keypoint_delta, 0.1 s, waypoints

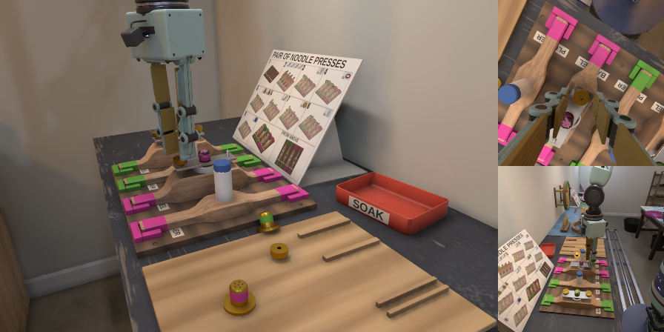R -146 215 664, 0 100 0, -74 0 67, 41. Camera 329, -1 37 93, 100 3 0

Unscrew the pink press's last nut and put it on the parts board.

R501517500499501499498501498
